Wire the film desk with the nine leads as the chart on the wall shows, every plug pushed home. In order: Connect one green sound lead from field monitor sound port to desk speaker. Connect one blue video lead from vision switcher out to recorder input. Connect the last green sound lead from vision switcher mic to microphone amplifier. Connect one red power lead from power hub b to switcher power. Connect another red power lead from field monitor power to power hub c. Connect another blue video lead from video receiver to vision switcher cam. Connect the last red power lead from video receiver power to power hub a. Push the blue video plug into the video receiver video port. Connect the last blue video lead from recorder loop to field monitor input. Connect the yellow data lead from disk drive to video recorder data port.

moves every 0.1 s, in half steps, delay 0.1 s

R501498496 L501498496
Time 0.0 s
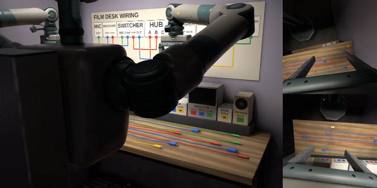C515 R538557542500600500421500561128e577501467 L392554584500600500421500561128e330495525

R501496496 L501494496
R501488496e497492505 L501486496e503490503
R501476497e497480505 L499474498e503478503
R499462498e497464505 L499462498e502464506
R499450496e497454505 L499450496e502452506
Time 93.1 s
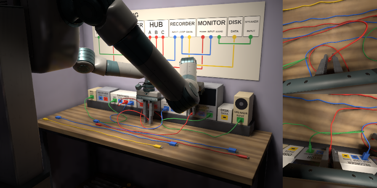C515 R564613576513597521416500554010e536564480 L508629589496600494416499555020e432540566

L495496498
hold
hold
hold
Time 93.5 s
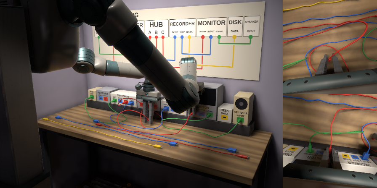C515 R564613576513597521416500554010e536564480 L508628588496600494416499555020e432540566

hold
L496498497500500500534
hold
hold
hold
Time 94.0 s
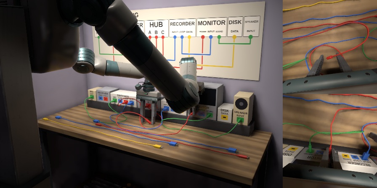C515 R564613576513597521416500554010e536564480 L508628588496600494416499555054e432540566

L496496500501500497500
L497484499504500496500
L496468502508500494500
L496450500515500490500e450512538
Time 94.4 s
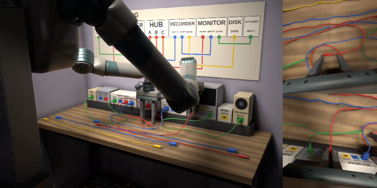C515 R564613576513597521416500554010e536564480 L507628588496600495416500554054e430541567

L490438503522500487500
L486436503529500481500
L479442504530500480500
L479454502525500483500
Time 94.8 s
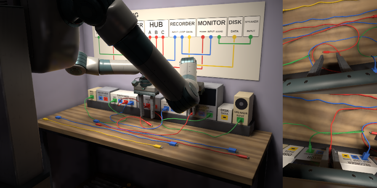C515 R564613576513597521416500554010e536564480 L507619589504600507416499555054e419544575

L483468502518500487500
L489482501510500493500
L494492501505500497500
hold
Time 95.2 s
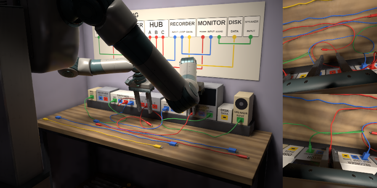C515 R564613576513597521416500554010e536564480 L504613589513597520416500554054e410547579

hold
hold
Le505508491
L499498498e505526473
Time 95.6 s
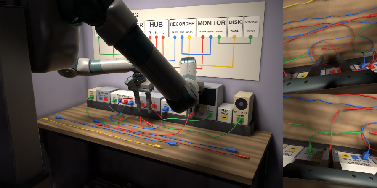C515 R564613576513597521416500554010e536564480 L504612589513597521416499554054e410547579

L499498498e505542455
Le508550445
Le510550439
Le513548436
